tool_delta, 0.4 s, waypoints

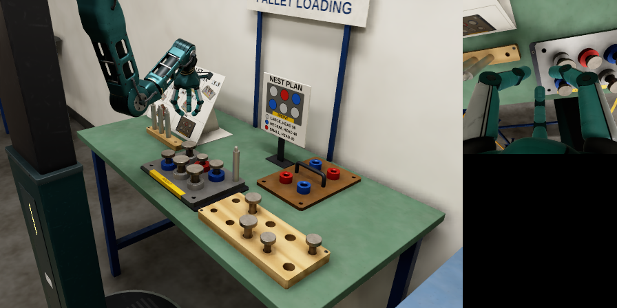R -151 506 1366, 0 100 -1, 0 -1 -100, 32, tips 0 -25 153, 21 12 153, -21 12 152. Base. Camera 1511, 1 45 90, 100 -1 0

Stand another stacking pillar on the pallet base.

R402375516501500493501t500501499i500499499m501500499 B500500500
